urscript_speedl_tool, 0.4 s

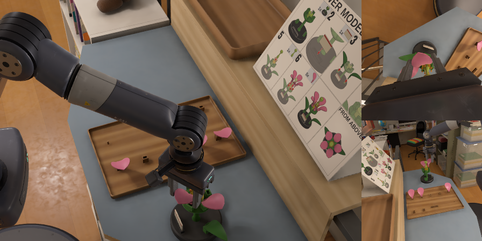R 8 911 626, -1 100 1, -84 -1 55, 49. Base. Camera 1098, 0 73 68, 100 0 0

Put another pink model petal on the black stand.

speedl(in_tool([-0.003, 0.002, 0.007, 0.00, 0.00, 0.00]), a=5)
rq_move(164)
set_base([0.000, 0.000, 0.000])
